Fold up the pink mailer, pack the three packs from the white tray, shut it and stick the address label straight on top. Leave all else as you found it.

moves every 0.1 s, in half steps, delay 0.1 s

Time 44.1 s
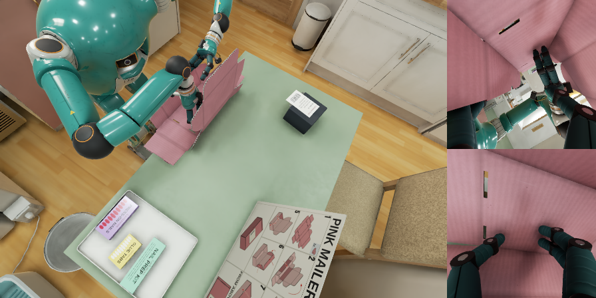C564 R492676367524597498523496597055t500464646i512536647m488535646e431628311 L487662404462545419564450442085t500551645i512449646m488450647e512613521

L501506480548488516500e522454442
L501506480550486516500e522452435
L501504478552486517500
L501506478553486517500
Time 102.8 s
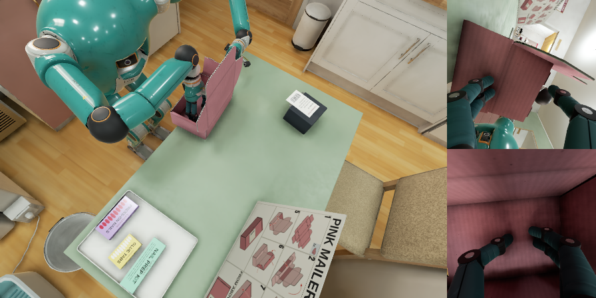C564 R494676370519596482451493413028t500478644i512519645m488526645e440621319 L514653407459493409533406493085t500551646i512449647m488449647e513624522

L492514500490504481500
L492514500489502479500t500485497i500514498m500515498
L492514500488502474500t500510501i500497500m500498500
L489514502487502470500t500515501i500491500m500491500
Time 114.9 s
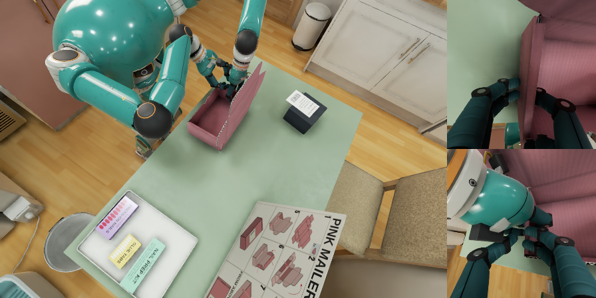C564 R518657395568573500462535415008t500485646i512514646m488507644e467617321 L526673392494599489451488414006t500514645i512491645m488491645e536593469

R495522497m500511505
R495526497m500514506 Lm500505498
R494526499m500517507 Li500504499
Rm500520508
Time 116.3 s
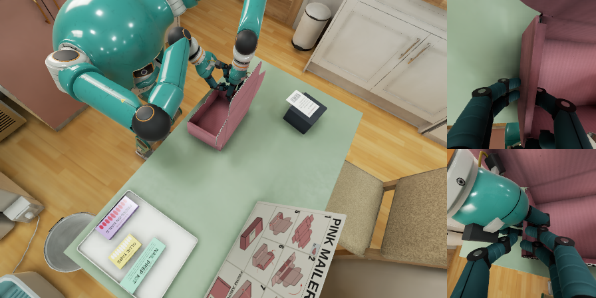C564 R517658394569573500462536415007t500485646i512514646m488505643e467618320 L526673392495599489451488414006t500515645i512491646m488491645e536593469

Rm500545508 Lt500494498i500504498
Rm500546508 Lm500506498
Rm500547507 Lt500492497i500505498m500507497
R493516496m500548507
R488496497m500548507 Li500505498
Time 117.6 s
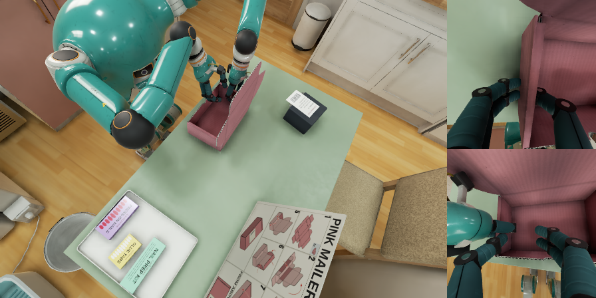C564 R512653377549587493454519413045t500468646i512530647m488532647e459612312 L526673392494599489451488414006t500515645i512492645m488492645e536593469

R500530432488502534500e490504489
R495542429488502534500
R497552437489500528500
R503560455494500517500 Lt500494498m500504498
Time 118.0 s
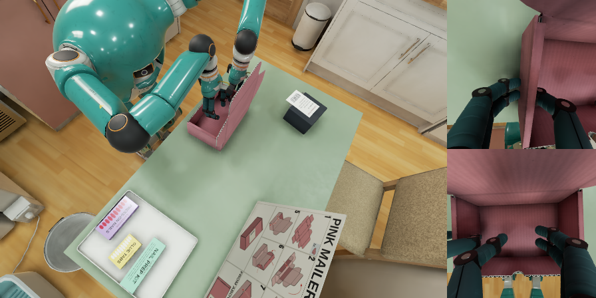C564 R511661362525596484451498413045t500468646i512530647m488531647e456612309 L526673392494599489451488414006t500515645i512492645m488492645e536593469

R506564477496502507500
R507562489
R505554495500500500500
R502544499
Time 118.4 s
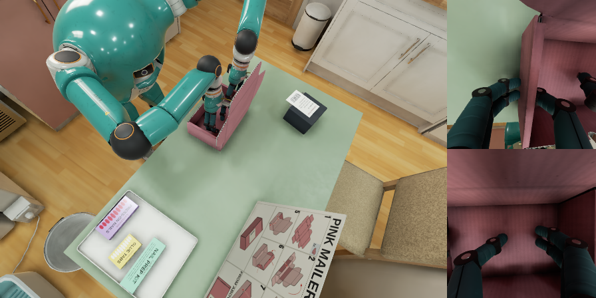C564 R512674357519597482451493413045t500468646i512530647m488531647e456619308 L526673392494599489451488414006t500515645i512492645m488492645e536593469

R500530500
R499530498
R499530498 Lt500493497i500504498m500506498
Rm500498501 Lt500492497i500505498
Rt500497501 Lt500491497m500507498
Rt500497502m500497502 Lt500496499i500503499m500503499
Rt500496502 Lt500501500i500499500m500500499
Lt500502500i500498500m500498500
Rt500496502m500497502 Lt500503500i500497500m500497500
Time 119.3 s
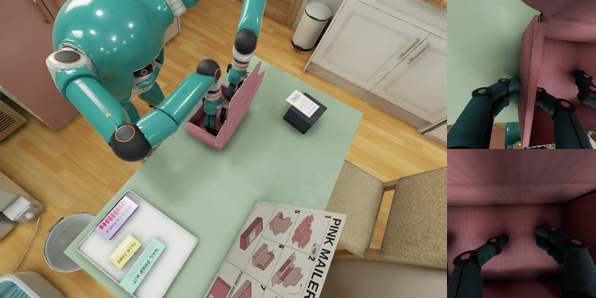C564 R512676358520596483451495413044t500470645i512530647m488532646e456621307 L526673392495599489451488414007t500515646i512491645m488491645e536593469

Rm500497502 Lt500504500i500496500m500496500
Rt500495502m500496501 Lt500507499i500491500m500492500
Lt500504500i500491501m500492501
Lm500493501
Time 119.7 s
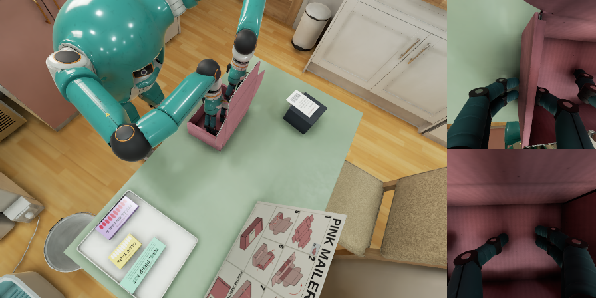C564 R512676357520596483451494413044t500470645i512530647m488531647e456621307 L525673392494599489451488414019t500521645i512485645m488485645e536593469

Rt500495502m500496501 Li500496501
Lm500497501
Rt500494502
Li500499500
L500482500
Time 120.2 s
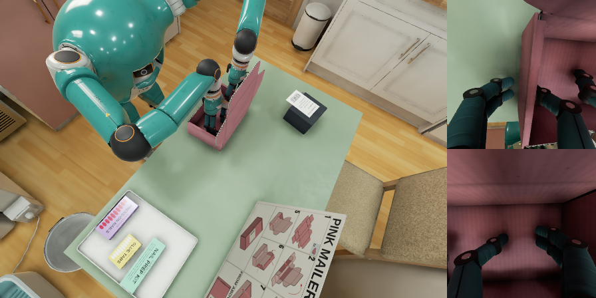C564 R512676357520596483451495413044t500469645i512530647m488531647e456621307 L525673392494599489451488414025t500522646i512480646m488480646e536593469

L495446503
L490420506
Rt500493502m500496501 L490414508
L497428514487502503500t500494500i500505500m500505500e493498548
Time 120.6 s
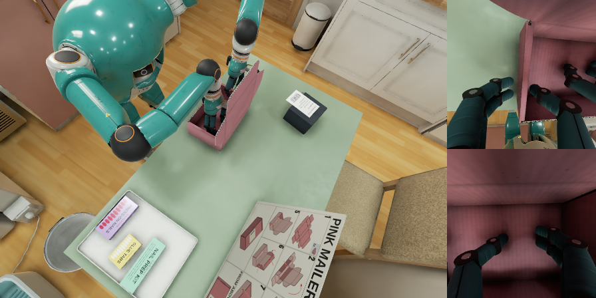C564 R512676357521596483451495413044t500469645i512530647m488531647e456621307 L524663393495599489451487414026t500522646i512479646m488479647e534590472

L509448521464504506500
L521466532450504511500t500494500m500505500
L530476538447504516500t500495500i500505500m500505500
L541484543451506525500t500498500i500501500m500501500
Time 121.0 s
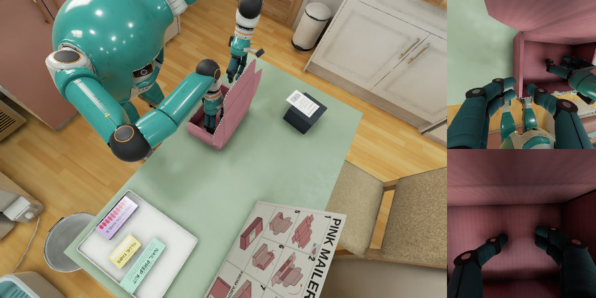C564 R512676357521596483451495413045t500469646i512530647m488530647e456621307 L525650397490594467450467420016t500516646i512483647m488484647e532594491

L552490550455506534500t500493497i500505498m500505498
Rt500493501 L560494541453506534500t500499500i500503500m500502500
L565502522448508528500t500496498i500503499m500503499
R500532500499500504500 L570506499452506519500t500493497i500505498m500506498
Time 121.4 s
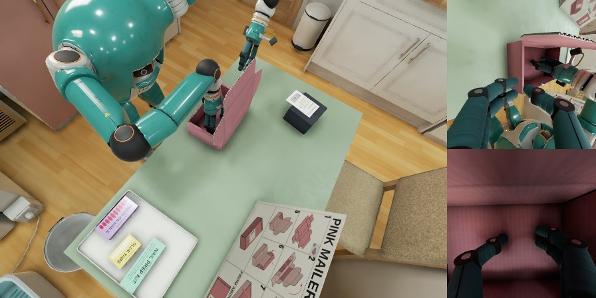C564 R512676357521596483451495413045t500469646i512530647m488530647e456621307 L534646406470571437459431441007t500511644i512487646m488488646e525605512

L576504483464504514500t500502501i500500501m500500501
Rm500497501 L575498469477502509500t500504502m500499501e534504455
L576494457489502503500
L558492446
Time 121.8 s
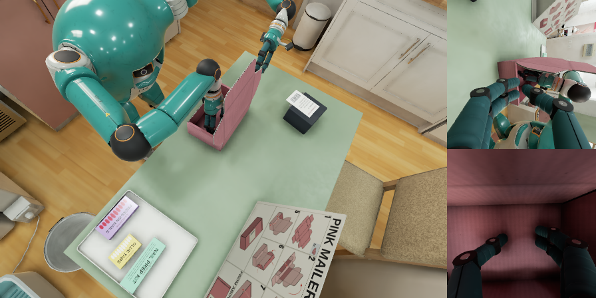C564 R512676357520596482451494413045t500468645i512530647m488530647e456621307 L549646403461547421467413464005t500511645i512489646m488489646e528609509

L525498438
L490498438
Rt500493502 L468502447
Rm500498501 L457504467
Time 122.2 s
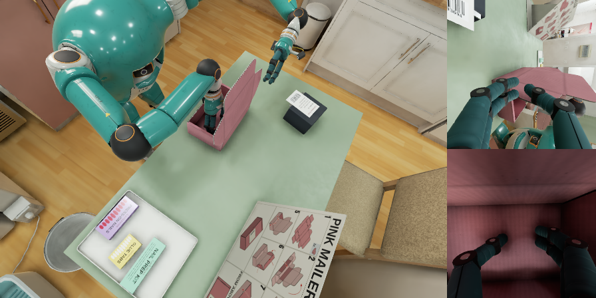C564 R512676357520596482451494413045t500468645i512530647m488530647e456621308 L554644389460546421466412466008t500513646i512488647m488488646e535609496

L454508493
L456508512
L455510518e482492533
L451510515
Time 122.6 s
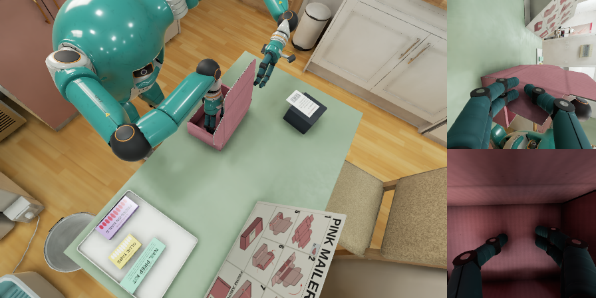C564 R512676357521596482451494413045t500469645i512530647m488530646e456621307 L544645388461546420466412466008t500513646i512488647m488488646e533608502

L449508506
L453508491
L461506476
L471504466t500503501
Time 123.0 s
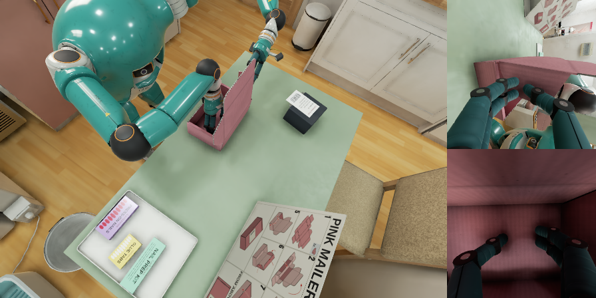C564 R512676357521596482451494413045t500469645i512530647m488530646e456621307 L535647389461546420466412466006t500511645i512488647m488488646e531607504

L481502460
Rt500493502 L490500458t500504502
L496500458
L505500462t500503501
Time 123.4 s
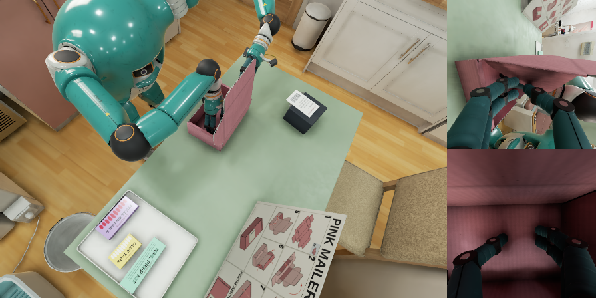C564 R512676357520596482451494413045t500469645i512530647m488530646e456621307 L530647382460546421466412466007t500512645i512488647m488488646e534607499

L512500466t500500499
L517498473t500499499
Rm500498501 L522498479e506492477
L520500486t500499500i500501499e504494484
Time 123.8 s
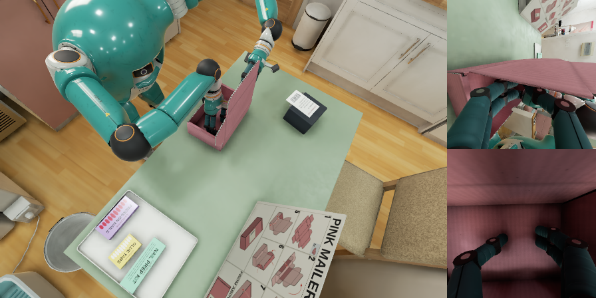C564 R512676357520596483451494413045t500469645i512530647m488531647e456621307 L531646375460547421466412465009t500514646i512488647m488488646e536607493

hold
Rt500494502 L505502497
hold
hold
L489506520
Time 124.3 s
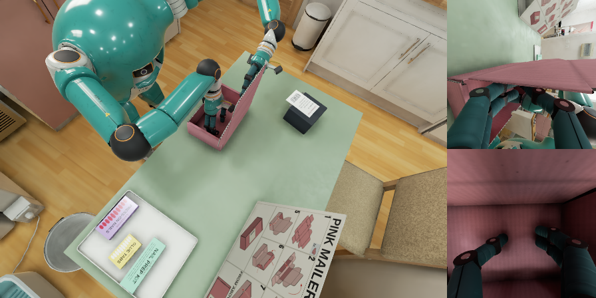C564 R512676357520596483451495413045t500469645i512530647m488531647e456621307 L533646374460546421466412465009t500513645i512487646m488488646e537606491

L475508543500498500500
L477510560i500501500
L486508567
L485510568
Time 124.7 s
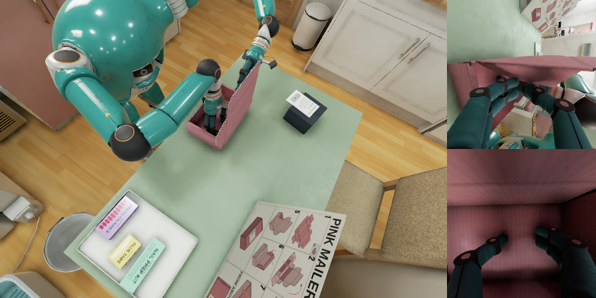C564 R512676357520596483451495413044t500469645i512530647m488531647e456621307 L529647382462546420467412465008t500513645i512488646m488488646e533606499

R498528500t500489502i500504500m500502501 L480510565
R493508502t500488502m500503501 L486506540i500499500
R486482507m500504501 L494504509504500499500t500504500i500495500m500496500
R483450510t500489501 L489506485522498487500t500513500i500487500m500487500
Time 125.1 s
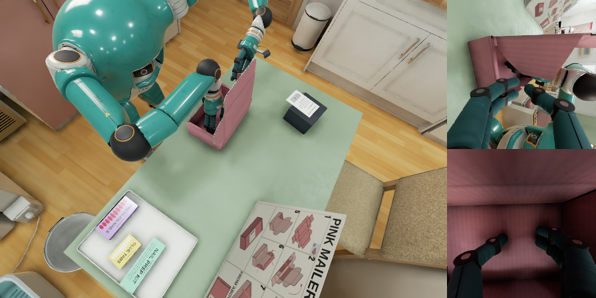C564 R511675358519597483451494413052t500464647i512533647m488532647e456620307 L525648395462547420467412465008t500513645i512488646m488488646e526608511

R483424510t500500499m500502499 L478510474538494472500t500518500i500482500m500482500
R481414512t500505498 L473510467545492466500e518442434
R477418503504500499500t500501499i500496500m500494499 L476512465547490466500e520436416
R465440467526496494500t500507499i500488500m500488500 L477512466548488464500e520440400
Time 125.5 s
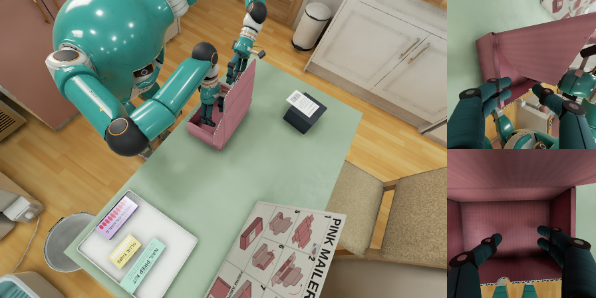C564 R507659360519597483451494413056t500461646i512534647m488534647e454611308 L521651389476573436453434442041t500530646i512472646m488472647e530597498

R453464429549492485500t500512500i500488500m500488500 L478514464548488464500e519446381
R445478406560492482500i500488500m500488500 L475514461548490464500e516458368
R443480404564492481500t500512500i500488500m500488500 L474514463546490464500e504462357
R444482408564492481500t500513500i500490500m500490500 L475516467545488466500e489468349
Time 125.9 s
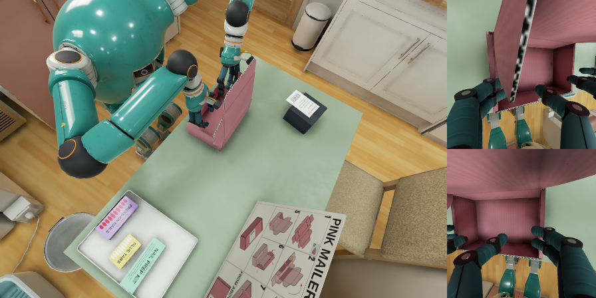C564 R499652348528595513456524414035t500470646i512522647m488522647e430616292 L517654383500592461446467423045t500532646i512470646m488470647e533590479

R448480409561492480500t500513500i500495500m500495500e327510485 L477520466543490467500e479480349
R468486412558490475500t500503499i500498499m500498499e370500501 L488538466530494478500
R495492419555492470500t500508496i500491497m500491497e419510505 L501558469515496489500
R528500427547494468500t500503499i500498499m500498499 L514568477
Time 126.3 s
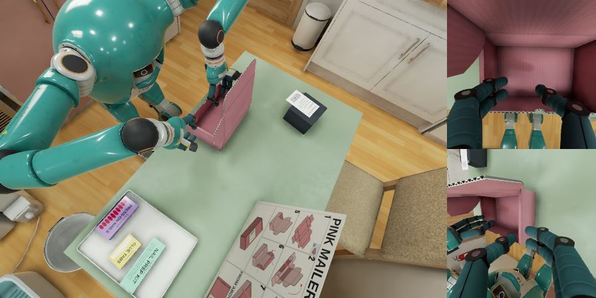C564 R488647328542570558471571436014t500483645i512514646m488514646e390620287 L514660376524597491448505415045t500532646i512470646m488470647e530587445

R553502433536494470500t500511497i500493498m500494498 L517566480
R571498443521496480500t500516494i500490496m500490496 L518558486
R580492458t500518492i500487495m500487495 L514548491
R576490492t500495503i500503502m500503502 L509540496
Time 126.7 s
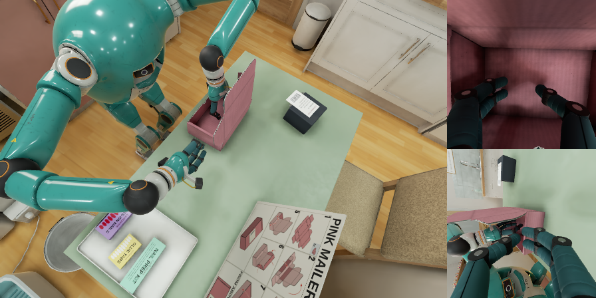C564 R501646314550546573487588454000t500496641i512505643m488505643e402631285 L517674372525597492449506414045t500532646i512470646m488470647e532594440

R563494519t500490505i500508503m500508503 L504532499
R538498520i500508503m500508503 L504532501
L505530503504500501500
R504504499 L505530503m500502502
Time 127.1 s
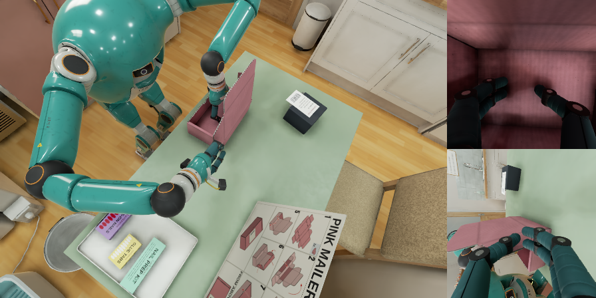C564 R511644316550547573487587453005t500488645i512510646m488510646e411633286 L518676371525596491448505415044t500530644i512470646m488468645e532595440

Lt500503502
R505502503 Lt500500501i500501500m500501501
R515502524 Lt500496500i500504500m500503501
R522504546500498500500 Lt500495499i500505499m500504500
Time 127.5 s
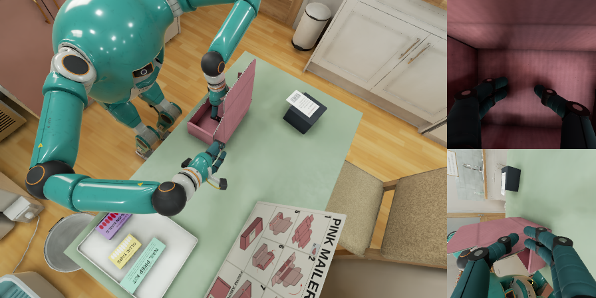C564 R512644316550547573486587453008t500487645i512512646m488512646e411633286 L518676371525597491448505415044t500530644i512470646m488468646e532595440

R502506550 Lt500496500
R478508538 Li500501500
R464508530e454486495 Lt500498501m500504501
R464508530 Lt500499501i500499501m500503501
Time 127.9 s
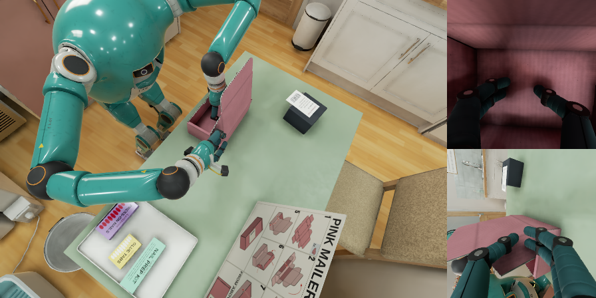C564 R511645326549547573487587453008t500487645i512512646m488512646e410633286 L518676371525597491448505415041t500529644i512474645m488467645e532595440

R467510535 Li500499500
R476508541m500499500 Lt500500501i500499500
R493506548 Lt500501501i500498500m500502501
R509504547
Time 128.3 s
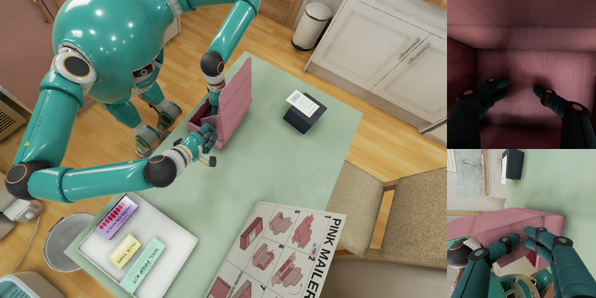C564 R504647333550547573487587453006t500489644i512512646m488512647e402631285 L517676371525596491448505415042t500528644i512473646m488467645e532595440

R523502543t500496502
R530502536 Lt500500501i500501500m500503501
R534500529t500495503 Lt500498501m500504501
R534500521t500495502 Li500502500
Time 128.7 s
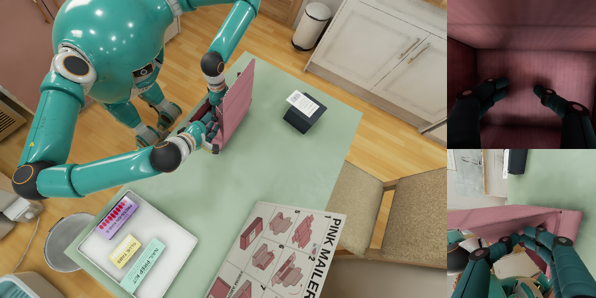C564 R508647343549547573487587453008t500487645i512512646m488512647e408632286 L518676371525596491448505415042t500529644i512472646m488467645e532595440

R536498513t500499500
R536500505t500501499
R532498495t500502499i500499500 Lt500499501i500499500
R527498492 Lt500500501m500503501
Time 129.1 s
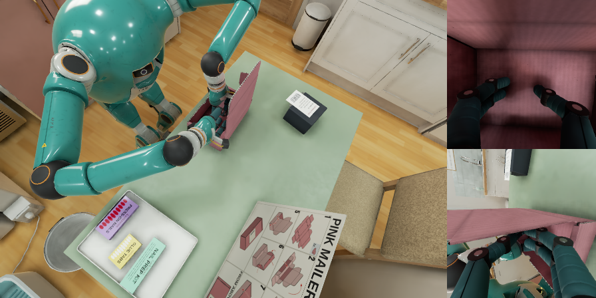C564 R514646345549547573487587453010t500485646i512513647m488512647e414633286 L518676370525596491448505415041t500528644i512473646m488467645e533595440

R518500494 Li500498500
R503502497 Lt500501501
R470506497
R439510496 Lt500500501
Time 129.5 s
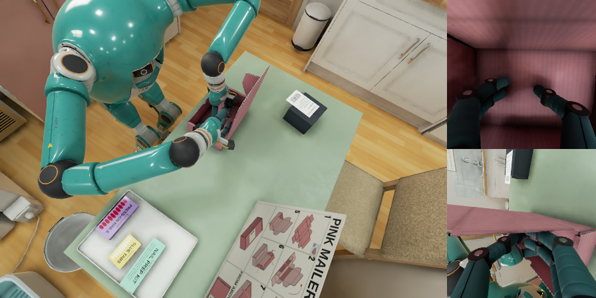C564 R516646344549547573487587453009t500486646i512513647m488512647e416633287 L518676371525597491448505415042t500528644i512472646m488467645e533595440

R421512485i500499500e412480491 Lt500499501i500501500m500503501
R419512478498500500500t500496500i500504500m500505500e406468498 Lt500498501m500504501e500508492
R432508482485504503500t500492500i500509500m500509500
R453506491469508507500
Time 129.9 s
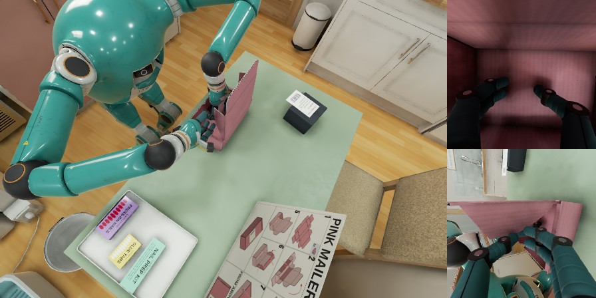C564 R501648342550547573487587452009t500486646i512512647m488512647e399629285 L518676371524597491448505415042t500529644i512472646m488467645e532595440

R473508500458512510500 Lt500499501m500504501
R485506503450516512500 Lm500503501
R489504502446518512500 Lt500500501
R491504502446518512500 Li500499500
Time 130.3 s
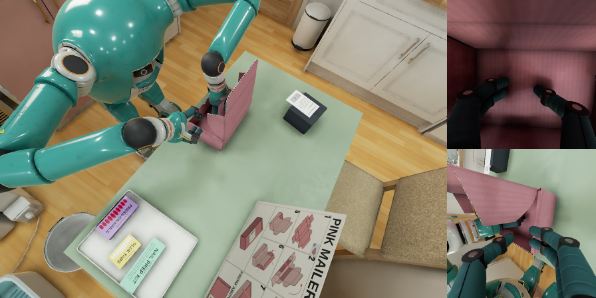C564 R492649341552572546475565428025t500479646i512520647m488520647e394617287 L518676371525597491448505415042t500528644i512472646m488467645e532594440

R491506504445518513500
R493506504445518513500
R493506502446518512500
R495510503448518510500
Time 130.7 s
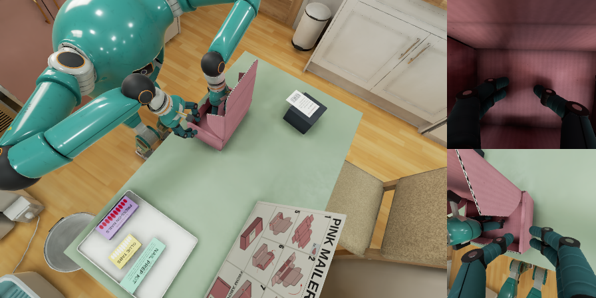C564 R490651341549587506461528413025t500478646i512521647m488521647e411614287 L518676371525597491448505415042t500528644i512472646m488467645e532594440

R503520505463512508500 Li500501500
R513528507482506506500
R511522505493502502500 Lt500499501
hold
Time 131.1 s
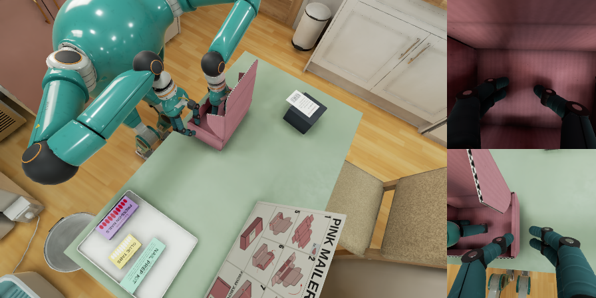C564 R490654341544588483453507412025t500478646i512521647m488521647e423614290 L518676371524597491448505415042t500529644i512472646m488467645e532594440

hold
Lt500500501i500499500
R502504499 Lm500502501
R502508499
R500514498
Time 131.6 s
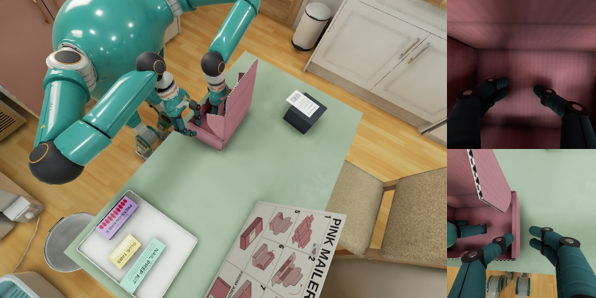C564 R490655342545588482453506412025t500478646i512521647m488521647e424614290 L518676371525597491448505415042t500529644i512472646m488467645e532594440

R500516498
R500514500 Lm500503501
R501516502 Li500501500
R503516503
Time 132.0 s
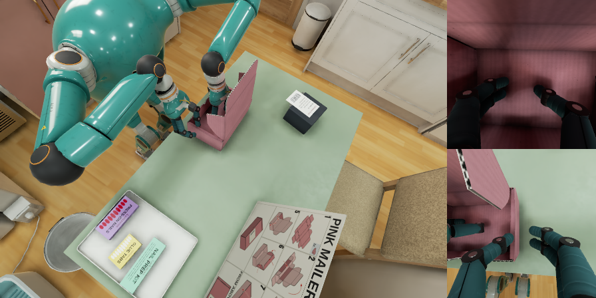C564 R490658342545588482453506412025t500478646i512521647m488521647e424616290 L518676371525597491448505415042t500529644i512472646m488467645e532594440

R506516501 Lt500499501
R505516503
R505518503
R506522501 Lt500500501i500499500m500502501
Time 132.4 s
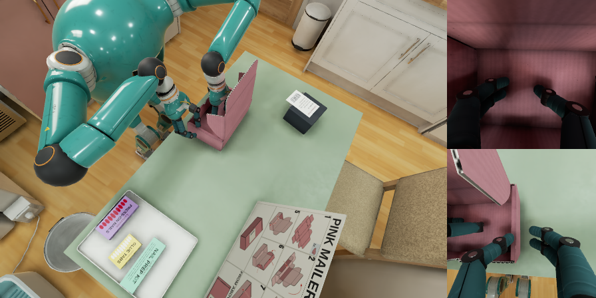C564 R490660343545587483453507412024t500480645i512521647m488521647e425617290 L518676371525596491448505415042t500529644i512472646m488467645e532594440

R504524501t500497501e507502504
R504518501
R504510501t500501500
hold
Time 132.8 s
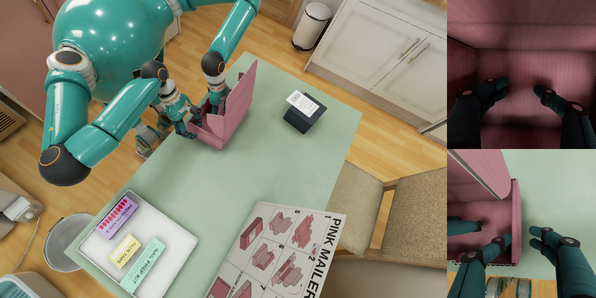C564 R491663344545588483453506412027t500477646i512521647m488521647e426618290 L518676371524597491448505415042t500529644i512472646m488467645e532594440

Lm500503501
Rt500501500 Li500501500
Lt500499501
Rt500502500
R502498499
R504480499t500502499 L505530505
R504464499 Lt500500501i500499500m500502501
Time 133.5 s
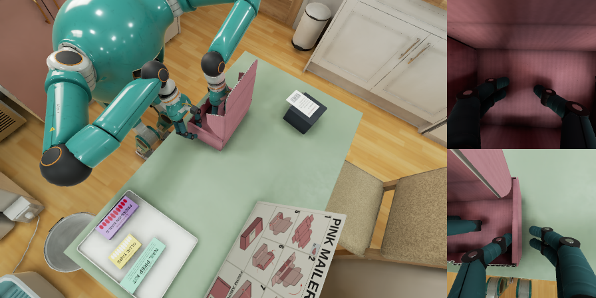C564 R491664344544588483453506412026t500478646i512521647m488521647e426618290 L518676371524597491448505415042t500529644i512472646m488467645e532594440

R497470489
R493484480t500499500
R496496485
R499500494 Lm500503501
